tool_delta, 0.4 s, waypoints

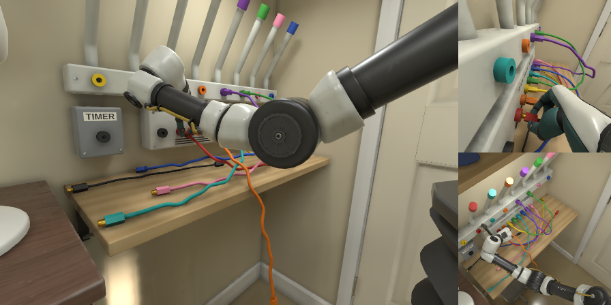R -123 76 655, -30 84 46, 81 -3 58, 5, tips 11 31 124, 16 57 125, 7 45 63, -10 43 55, -22 42 50. Base. Camera 979, 1 20 98, 100 -3 0

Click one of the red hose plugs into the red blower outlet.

R503502496500506508495t510516496i501490496m500500500r500500500l501500500 B500500500
